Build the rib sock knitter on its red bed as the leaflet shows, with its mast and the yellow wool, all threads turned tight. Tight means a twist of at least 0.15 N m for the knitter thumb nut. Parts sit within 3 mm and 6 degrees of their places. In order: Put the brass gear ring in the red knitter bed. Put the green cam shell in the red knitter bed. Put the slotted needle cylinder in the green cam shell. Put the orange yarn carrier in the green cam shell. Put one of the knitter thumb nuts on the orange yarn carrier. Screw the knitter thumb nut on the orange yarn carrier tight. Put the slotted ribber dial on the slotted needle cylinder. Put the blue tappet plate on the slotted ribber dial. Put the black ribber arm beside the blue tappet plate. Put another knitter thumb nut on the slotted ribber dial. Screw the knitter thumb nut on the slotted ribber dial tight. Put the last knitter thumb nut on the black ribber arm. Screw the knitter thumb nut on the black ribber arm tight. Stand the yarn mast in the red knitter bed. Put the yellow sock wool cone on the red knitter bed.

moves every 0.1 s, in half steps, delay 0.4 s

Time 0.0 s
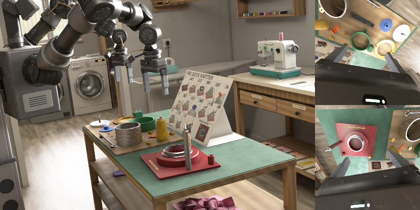C513 R491573629500600500442500582110e452486583 L450577735500600500442500582110e387481747

hold
R500496500 L500496500
R500486500e500486500 L500486500e500486500
R498472500e500472500 L498472500e500472500
R498460500e500460500 L498460500e500460500
R498450500e498454500 L498450500e498454500
R500442502e496448502 L500442500e496450498
R500448502e498452502 L500448500e498452500
R500456500e500456500 L500456502e500456500
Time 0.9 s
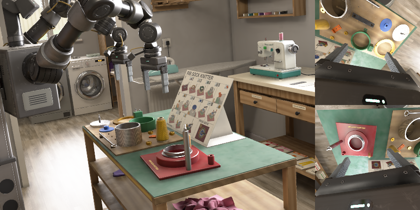C513 R491570629500600500442500582110e452483583 L451574735500600500442500582110e387478747

R500458500e500458500 L500458502e500456500
R500458500e500458500 L500458500e500458500
R500456500e500456500 L500458500e500458500
R498456500e500456500 L498458500e500456500
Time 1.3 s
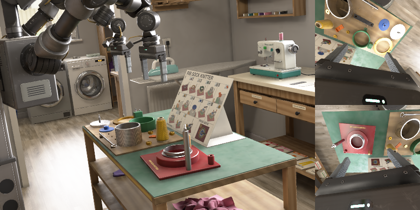C513 R491560629500600500442500582110e451474583 L450563735500600500442500582110e387468747

R498458500e500458500 L498458500e500456500
R500458500e500458500 L500458500e500458500
R500458500e502458500 L500458500e502458500
R500456502e500456500 L500456500e500456500
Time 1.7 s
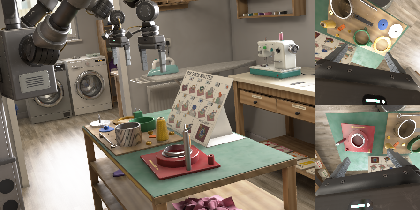C513 R491551629500600500442500582110e451465583 L450554735500600500442500582110e387460747

R500458502e502458500 L500458500e500458502
R500464500e504462498 L500466500e504460502
R498480500e504474498 L498480502e506474503
hold
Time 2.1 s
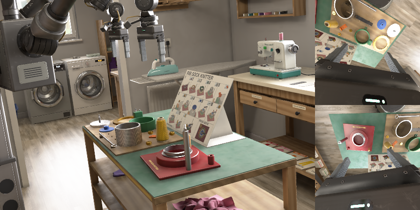C513 R491542629500600500442500582110e451456583 L450545735500600500442500582110e387451747

L500500500
hold
hold
hold
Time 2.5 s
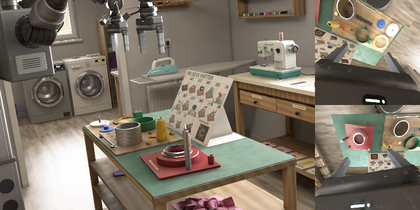C513 R491535629500600500442500582110e452448583 L450539735500600500442500582110e387443747

hold
Le505508514
Le508514527
Le509518529
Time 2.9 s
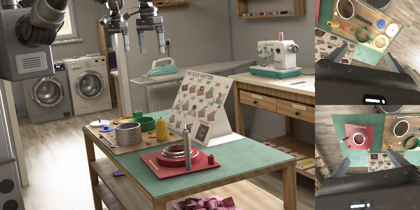C513 R491535629500600500442500582110e452448583 L451539735500600500442500582110e388443747

Le508518523
hold
hold
hold
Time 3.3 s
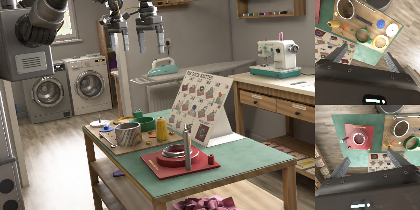C513 R491535629500600500442500582110e452448583 L450539734500600500442500582110e388444750

hold
hold
hold
B500500505
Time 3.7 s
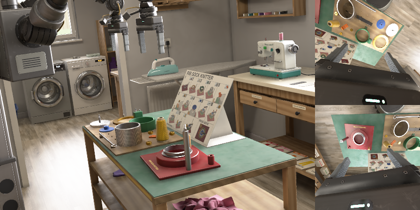C513 R491535629500600500442500582110e452448583 L450539735500600500442500582110e389447753

B500500513
B500500523
R500498504 L498500504 B500500532
L497500506 B500500540
